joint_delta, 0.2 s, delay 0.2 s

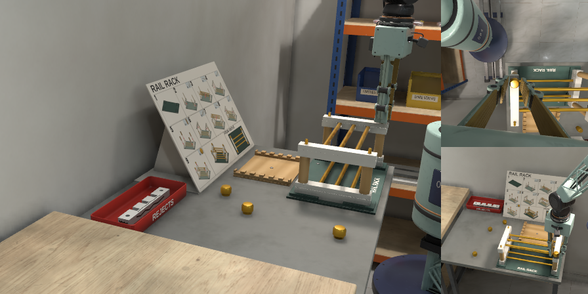R joints 21 5 143 0 32 57, 395 -138 970, 0 0 -100, 98 22 0, 36. Torso joints 14. Base. Camera 1700 452 1316, -69 -65 -32, -69 72 3

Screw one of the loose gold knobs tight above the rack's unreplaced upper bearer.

R499501499497501116500 B500500500
